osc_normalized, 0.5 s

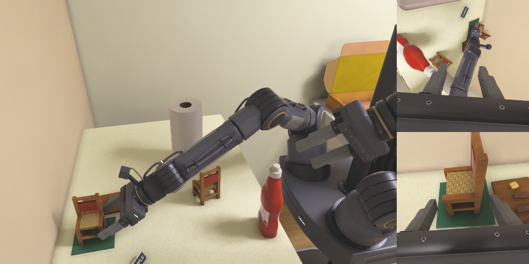R 765 42 50, 84 1 -55, 1 -100 0, 85. L 316 226 335, 71 -33 -63, 66 -2 75, 50. Base. Camera 615 652 686, -15 -83 -53, -98 19 -2

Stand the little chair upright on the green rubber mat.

[-0.238, -0.005, 0.392, 0.000, 0.000, 0.000, -0.54, -0.002, 0.000, 0.000, 0.000, 0.000, 0.000, 0.09, 0.000, 0.000, 0.000]
